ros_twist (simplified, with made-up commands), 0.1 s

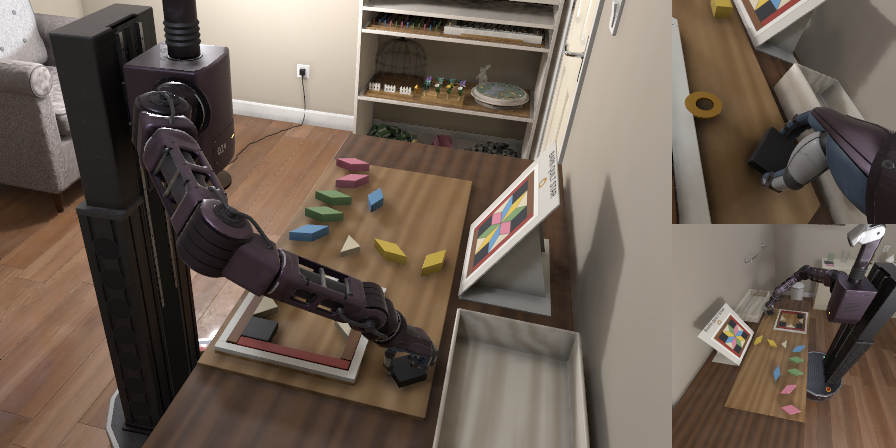R 548 -275 27, 0 0 -100, 85 53 0, 52, tips 13 7 104, 20 72 105, 5 72 105, -9 34 53, -18 33 48. Base. Camera 554 -1068 824, -15 83 -54, 98 20 3

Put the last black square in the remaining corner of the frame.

twist: {linear: {x: 0.000, y: -0.003, z: 0.023}, angular: {x: 0.00, y: 0.00, z: 0.00}}
gripper: {position: 0.037}
thumb: {thumb_x: 0.000, thumb_y: 0.000, thumb_z: 0.000}
index: {index_x: 0.000, index_y: 0.000, index_z: 0.000}
middle: {middle_x: 0.000, middle_y: 0.000, middle_z: 0.000}
ring: {ring_x: -0.002, ring_y: 0.009, ring_z: -0.007}
little: {little_x: 0.000, little_y: 0.000, little_z: 0.000}
cmd_vel: {linear: {x: 0.000, y: 0.000}, angular: {z: 0.00}}
